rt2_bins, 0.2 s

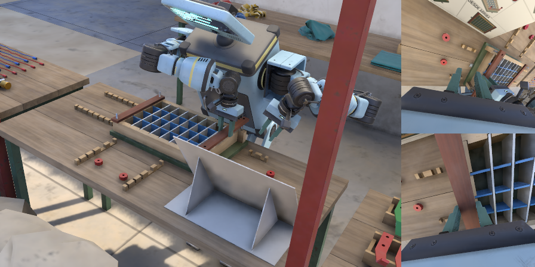R 297 143 107, 0 0 -100, -1 -100 0, 35. L 369 347 208, 0 -43 -90, 19 -88 43, 30. Base. Camera 1569 866 960, -72 -47 -51, -58 82 5

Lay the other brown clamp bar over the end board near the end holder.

0 128 127 127 128 128 128 254 128 128 128 128 128 128 185 128 128 128
